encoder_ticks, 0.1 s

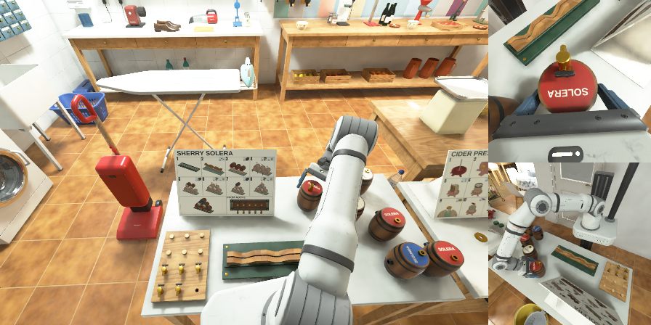R joints 35 68 71 11 80 12, 512 -262 84, -40 51 -77, 79 62 0, 108. Torso joints 600. Base. Head -11 45. Camera 4 135 853, 69 -13 -71, -19 -98 0
2443,2818,2855,2174,2963,2179,108,600,0,0,2048,1924,2564

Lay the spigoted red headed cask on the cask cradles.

2443,2818,2854,2174,2963,2179,68,600,0,0,2048,1924,2564
